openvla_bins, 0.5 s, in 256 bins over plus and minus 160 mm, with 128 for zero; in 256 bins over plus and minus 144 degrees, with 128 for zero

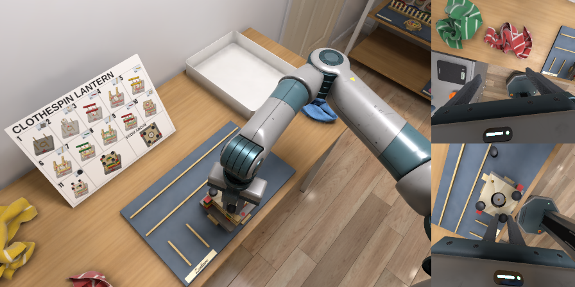R 45 171 817, -3 55 83, 92 34 -20, 25. L -287 367 460, -3 56 83, 37 -77 53, 128. Base. Camera 898, 3 -56 -83

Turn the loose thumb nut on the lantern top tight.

128 128 128 129 101 88 80 128 128 128 128 128 128 255 128 128 128
